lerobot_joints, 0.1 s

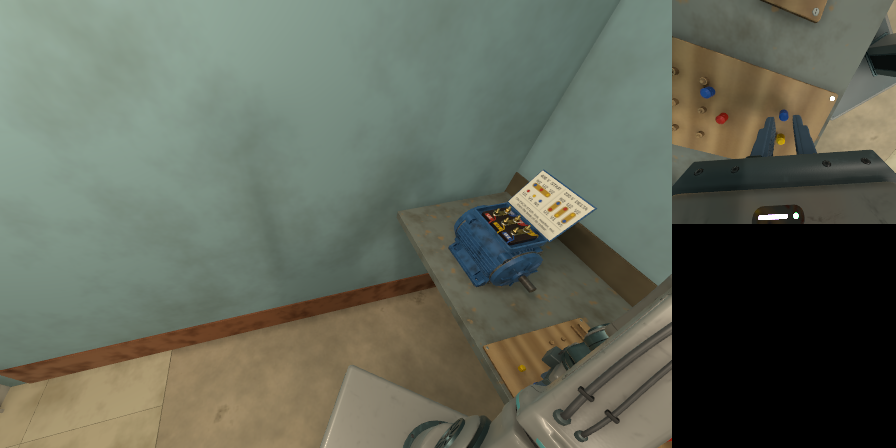R joints 28 31 -12 135 23 15 60, 331 -218 41, 0 0 -100, -87 50 0, 22. Torso joints 546. Base. Camera -2 180 750, 64 26 -73, 38 -92 0
{"j1.pos": 28.4, "j2.pos": 31.4, "j3.pos": -11.6, "j4.pos": 135.3, "j5.pos": 22.7, "j6.pos": 15.0, "j7.pos": 59.6, "grip.pos": 20, "t1.pos": 546.2, "forward.pos": 0.0, "left.pos": 0.0, "turn_left.pos": 0.0}

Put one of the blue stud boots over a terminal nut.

{"j1.pos": 29.0, "j2.pos": 31.9, "j3.pos": -11.0, "j4.pos": 135.3, "j5.pos": 22.5, "j6.pos": 14.4, "j7.pos": 58.6, "grip.pos": 20, "t1.pos": 546.2, "forward.pos": 0.0, "left.pos": 0.0, "turn_left.pos": 0.0}
